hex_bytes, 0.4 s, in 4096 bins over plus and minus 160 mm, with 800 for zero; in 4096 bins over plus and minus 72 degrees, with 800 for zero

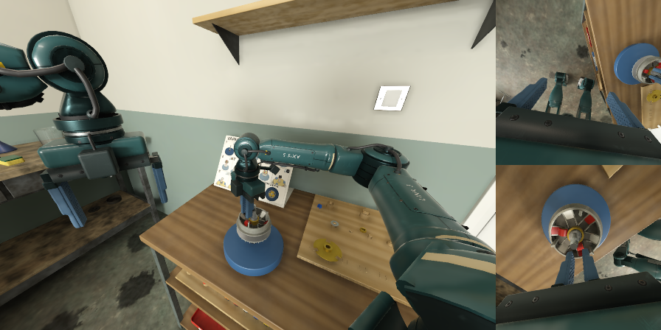R -4 344 401, -1 100 -1, 55 0 -84, 16. L -214 185 231, 0 100 0, 87 0 50, 110. Base. Head -30 25. Camera 517, 0 42 91, 100 0 0

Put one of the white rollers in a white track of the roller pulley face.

9AA9B85C180580082ADB5800800800800800800000800800800800800
